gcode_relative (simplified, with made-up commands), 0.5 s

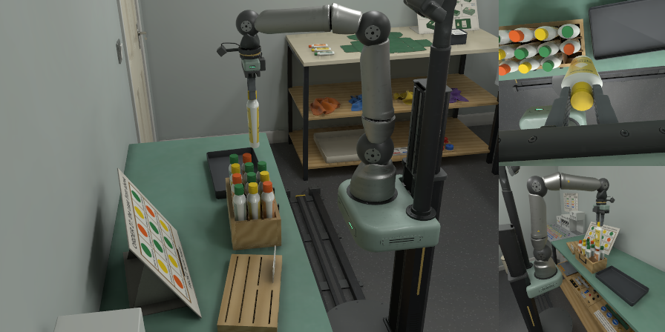R 413 -119 403, 0 -1 -100, -1 -100 1, 28. Base. Camera 582 1543 1032, -8 -88 -47, -99 11 -4

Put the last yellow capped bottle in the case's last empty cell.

G91 G1 X-12.5 Y25.0 Z-0.1 A0.0 B0.0 C0.0 S17.9
